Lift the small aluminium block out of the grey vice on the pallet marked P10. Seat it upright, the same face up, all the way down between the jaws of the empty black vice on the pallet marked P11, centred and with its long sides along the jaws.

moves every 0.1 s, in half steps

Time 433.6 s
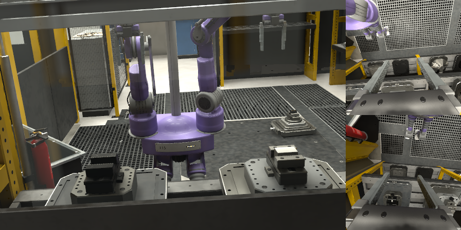C518 R457571624500600500600500500080e453565700 L605574675500600500600500500080e534558726

hold
R500494500e499494502 L500494500
R500480500e500476506 L501480498e498480499
R501462498e500454515 L501464498e498464499
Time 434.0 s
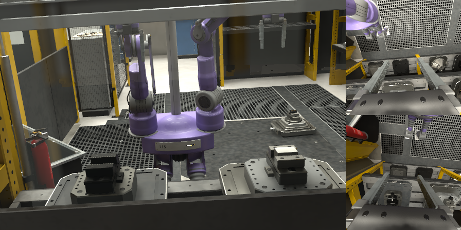C518 R457568625500600500600500500080e453563699 L605572675500600500600500500080e534556726

R499450496e499444510 L501452498e497454497
R499444496498500499500e500442506 L499446496498500499500e499452496
R501452498e499436525 L499454498e494454498
R500460500e498434535 L500462500e490454499
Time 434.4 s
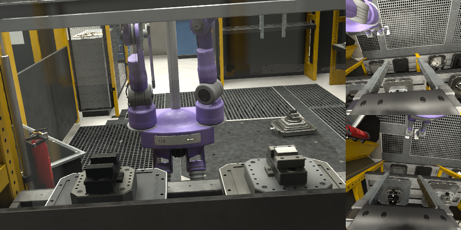C518 R457556624500600499600500500080e453551702 L605560674500600499600500500080e534546725

R500466500e497436537 L499466502e490454499
R500476500502500501500e497436543 L500474500502500501500e483456501
R499494502e498460533 L500490500e487474502
hold
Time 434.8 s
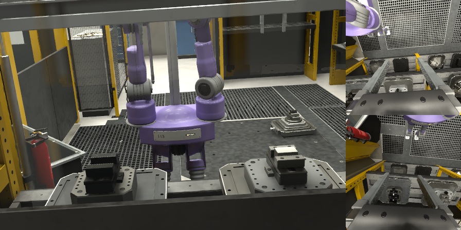C518 R457552623500600500600500500080e452538710 L605556674500600500600500500080e531537725

R501504504 L500504506
L501496511500500500500
R501494502500500500500
R498498493 L499500489
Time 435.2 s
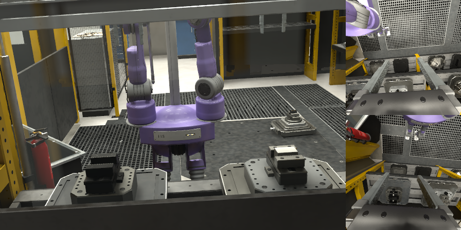C518 R457552625500600500600500500080e452539710 L605555675500600500600500500080e531537725

R480502504 L493512460492500500500
R461500526 L487526433483500501500
R443498541 L482532417477500499500
R435498543 L480536402475500499500
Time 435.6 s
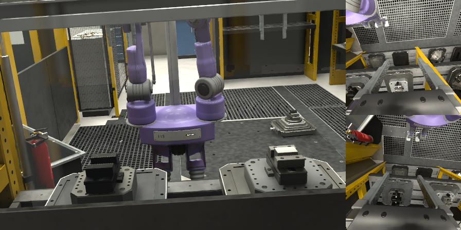C518 R448552631500600500600500500080e452538716 L602561660500599488600500500080e530537727

R442498532 L478538393475500501500
R460500521 L479538391473500500500
R480500511 L480536394473500500500
L482536396472500502500
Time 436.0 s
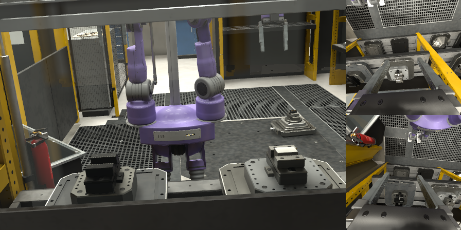C518 R440552635500600500600500500080e452537721 L597570636500595469600500500080e531537729

L482536396472500502500
L480536394473500500500
L480536394473500500500
L480536395473500500500
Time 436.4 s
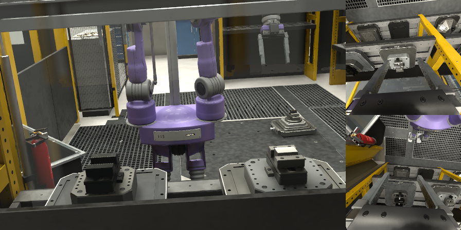C518 R440552635500600500600500500080e452537721 L593578613500587451600500500080e534537728

L482534396473500500500
L482534396473500500500
R500500500 L480536395473500500500
L480534395473500500500
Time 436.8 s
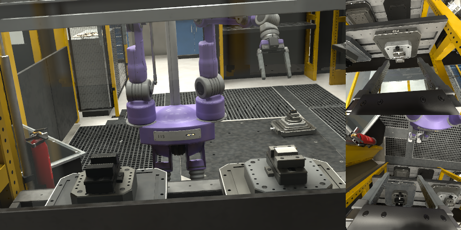C518 R440552635500600500600500500080e452537721 L588586590500576435600500500080e538537723

L482534396473500500500
L482534396473500498500
L481534398475500499500
L481534398475500501500
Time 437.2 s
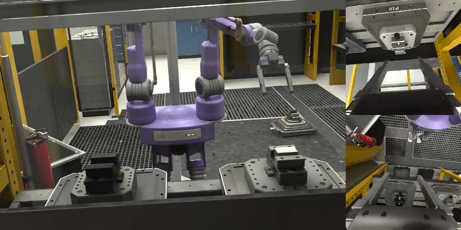C518 R440552635500600500600500500080e452537721 L584593571500564423600500500080e543538713

L482534396473500500500
L481534398473500500500
L481534398473500500500
L480534400475500499500
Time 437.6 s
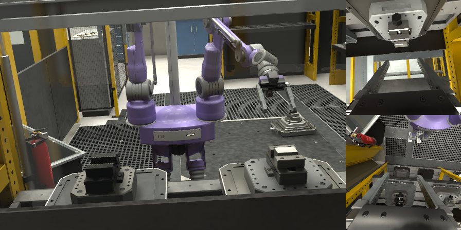C518 R440552635500600500600500500080e452537721 L579601545500545411600500500080e548542697

L484530416481500500500
L488524431487500500500
L491516453
L494510473498500499500
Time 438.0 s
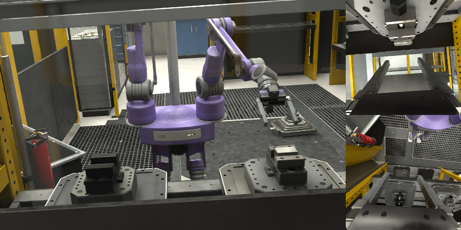C518 R440552635500600500600500500080e452537721 L577606532499538407600500500080e550549684

L498504487
L500502494
hold
hold
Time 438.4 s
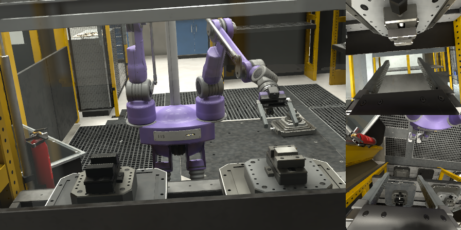C518 R440552635500600500600500500080e452537721 L577607530500538407600500500080e551550682

L502520480
L503540461500498500500
L505552451
L502552453
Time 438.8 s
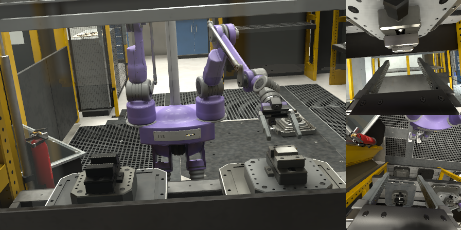C518 R440552635500600500600500500080e452537721 L577616522500538407600500500080e552555675

L501546463
L501538471
L502526480
L502518488
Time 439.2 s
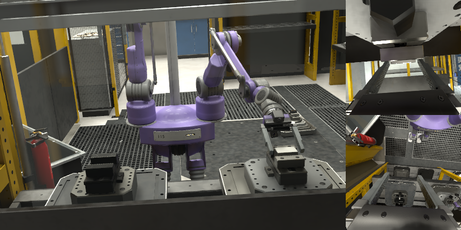C518 R440552635500600500600500500080e452537721 L577623516500538407600500500080e553562667

hold
L501502498
L500500500498500499460
L500500500498500499460
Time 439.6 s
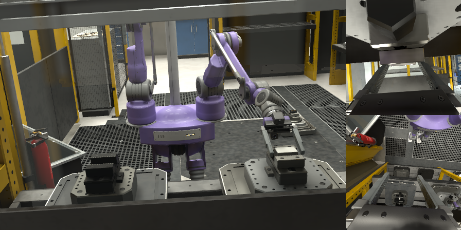C518 R440552635500600500600500500080e452537721 L577624516500537407600500500080e554563666

L500500500500500500460
L500498500502500501460
L500498500500500500460
L500500500500500500490
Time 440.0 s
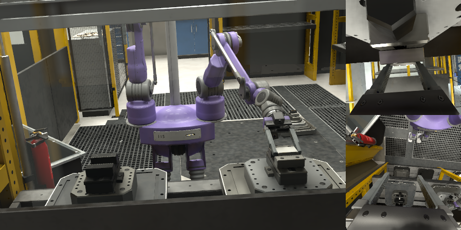C518 R440552635500600500600500500080e452537721 L577624516500537407600500500060e554563666

L499500502500500500490
L499500502500500500490
hold
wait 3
L500476500
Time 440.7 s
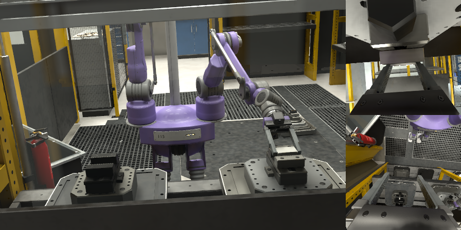C518 R440552635500600500600500500080e452537721 L577624516500537407600500500060e554563666

L496452499
L479442500
L454442500
L425454500
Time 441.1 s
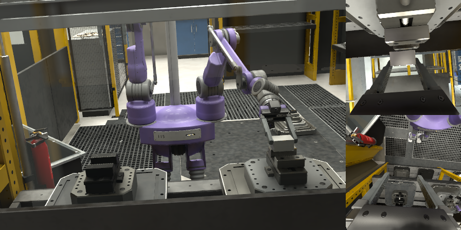C518 R440552635500600500600500500080e452537721 L574614516500538407600500500060e551559670

L402468499
L392476498
L391478500
L391484500
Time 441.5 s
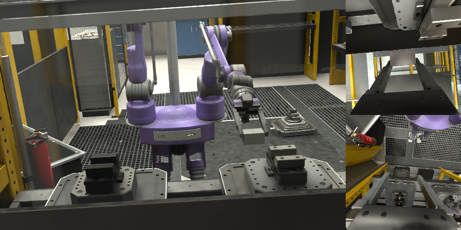C518 R440552635500600500600500500080e452537721 L550607515501538407600500501060e543555673

L389492500
L387498499
L389500500
L391500500
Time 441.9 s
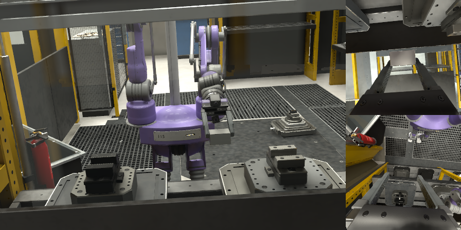C518 R440552635500600500600500500080e452537721 L525606515501537407600500501060e535556673

L389498500
L389498500
L389500500
L389500500
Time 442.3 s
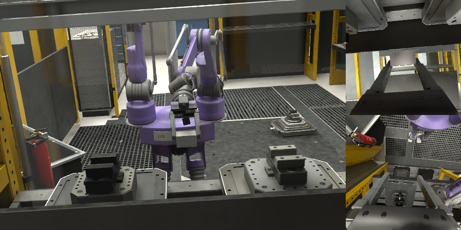C518 R440552635500600500600500500080e452537721 L501606515501537407600500501060e527559671

L389500500500500500500
L391500500
L391498500
L389498500
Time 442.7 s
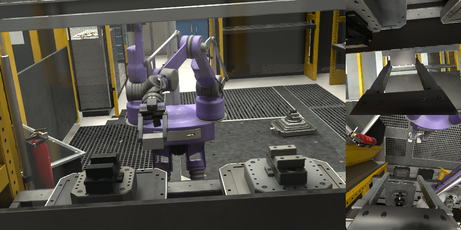C518 R440552635500600500600500500080e452537721 L477606515501538407600500501060e517565667

L389500500
L391504500
L396510499
L410516500
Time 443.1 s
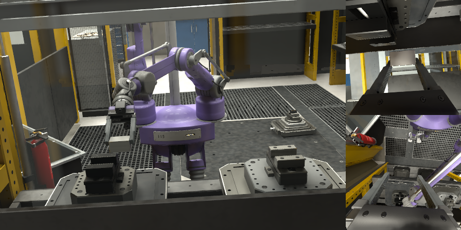C518 R440552635500600500600500500080e452537721 L455606515501538407600500501060e505577662

L429520499
L454516500
L473510500
L487504500
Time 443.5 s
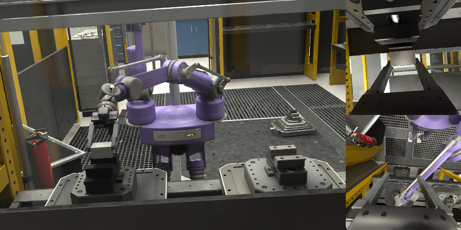C518 R440552635500600500600500500080e452537721 L442610515501537407600500501060e498589660

L494502500
L498500501
hold
hold
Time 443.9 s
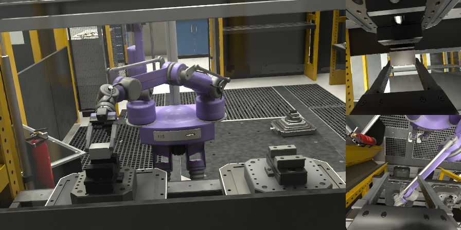C518 R440552635500600500600500500080e452537721 L440611515501537407600500501060e497590659

L499506504
L498514506
L499520504
L500524500
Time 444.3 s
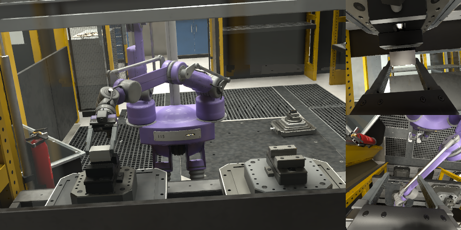C518 R440552635500600500600500500080e452537721 L440614516501537407600500501060e498588660

L502526501
L502526501
L500522500
L500516500
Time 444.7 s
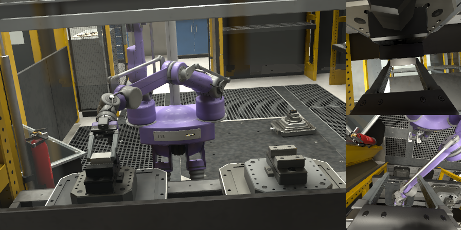C518 R440552635500600500600500500080e452537721 L440619515501537407600500501060e498589660

L499512502
L499508502
hold
hold
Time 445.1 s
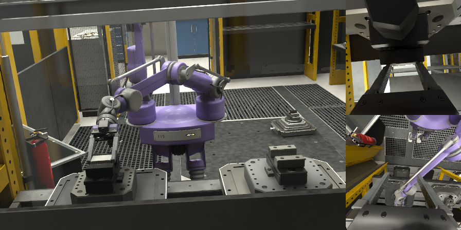C518 R440552635500600500600500500080e452537721 L440621516501537407600500501060e498589660

L500502500
hold
L500502500502500501520
hold
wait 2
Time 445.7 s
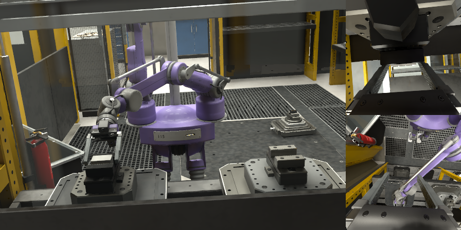C518 R440552635500600500600500500080e452537721 L440621516501537407600500501080e498589660

L499496502
L500482515
L501464530
L504442547
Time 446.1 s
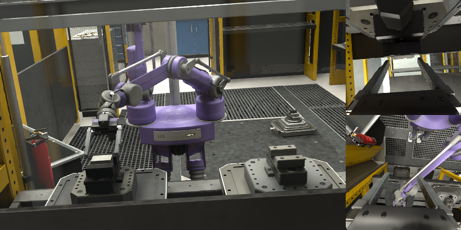C518 R440552635500600500600500500080e452537721 L440616520501537407600500501080e499583662

L511426560
L528424565
L542432561
L540446548
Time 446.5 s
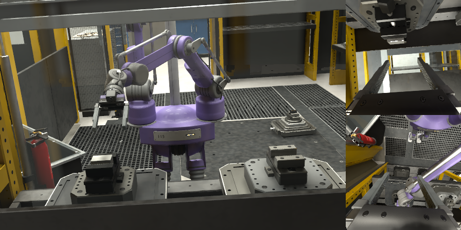C518 R440552635500600500600500500080e452537721 L447600534500537407600500501080e506564674

L530462532
L516482515
hold
L500500500
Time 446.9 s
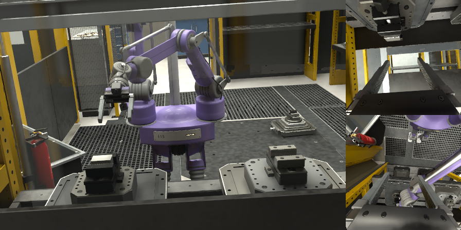C518 R440552635500600500600500500080e452537721 L450596537500538407600500501080e510558678

hold
hold
hold
hold
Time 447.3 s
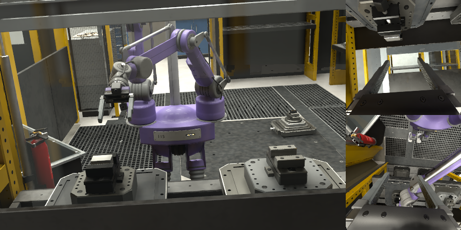C518 R440552635500600500600500500080e452537721 L450596537501538407600500501080e510558678

hold
hold
hold
hold
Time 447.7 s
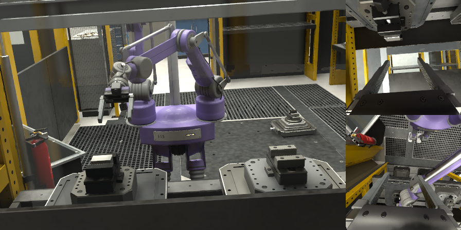C518 R440552635500600500600500500080e452537721 L450596537501538407600500501080e510558678

done
